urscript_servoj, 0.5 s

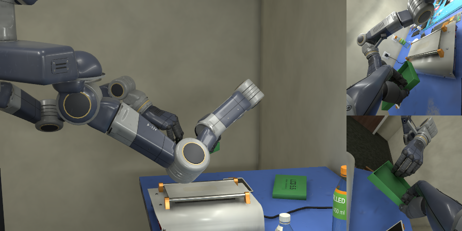R joints 50 62 -45 66 93 -100 -88, 538 -282 154, 25 19 -95, -6 98 18, 0, tips 15 40 124, 20 52 125, 4 53 125, -13 54 122, -27 50 109. L joints -1 65 -66 84 58 -60 -15, 457 -196 154, 27 -15 -95, -6 98 -17, 0, tips 15 -39 124, 21 -51 125, 4 -53 124, -13 -53 122, -28 -50 109. Torso joints 502. Camera -873 -1229 611, 78 60 -21, 61 -80 -1
servoj([0.8796, 1.0833, -0.7925, 1.1569, 1.6168, -1.7371, -1.5435]) # right
rq_move(255) # right
set_thumb([0.015, 0.040, 0.124]) # right
set_index([0.020, 0.052, 0.125]) # right
set_middle([0.004, 0.053, 0.125]) # right
set_ring([-0.013, 0.054, 0.122]) # right
set_little([-0.027, 0.050, 0.109]) # right
servoj([-0.0139, 1.1364, -1.1455, 1.4714, 1.0063, -1.0513, -0.2684]) # left
rq_move(255) # left
set_thumb([0.015, -0.039, 0.124]) # left
set_index([0.021, -0.051, 0.125]) # left
set_middle([0.004, -0.053, 0.124]) # left
set_ring([-0.013, -0.053, 0.122]) # left
set_little([-0.028, -0.050, 0.109]) # left
set_torso([0.502])

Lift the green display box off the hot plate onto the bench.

servoj([0.6263, 1.1521, -0.8334, 0.7782, 1.6189, -1.7038, -1.8542]) # right
set_thumb([0.017, 0.056, 0.118]) # right
set_index([0.020, 0.046, 0.122]) # right
set_middle([0.004, 0.048, 0.123]) # right
set_ring([-0.012, 0.050, 0.121]) # right
set_little([-0.027, 0.051, 0.109]) # right
servoj([0.0526, 1.0356, -1.2258, 1.4628, 0.7821, -0.9755, -0.0846]) # left
set_thumb([0.017, -0.055, 0.118]) # left
set_index([0.020, -0.043, 0.122]) # left
set_middle([0.004, -0.051, 0.123]) # left
set_ring([-0.012, -0.049, 0.120]) # left
set_little([-0.027, -0.050, 0.109]) # left
